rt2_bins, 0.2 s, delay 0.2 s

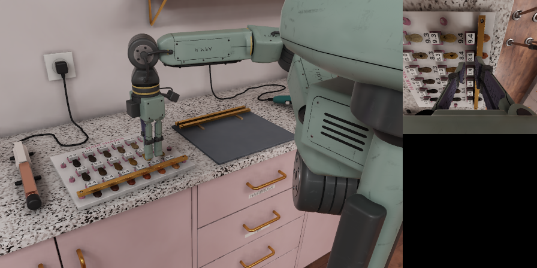R 662 101 70, -1 0 -100, -100 0 1, 21. Base. Camera 0 416 476, 73 -52 -45, -58 -82 1

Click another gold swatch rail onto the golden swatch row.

0 142 96 128 129 128 127 211 128 128 128
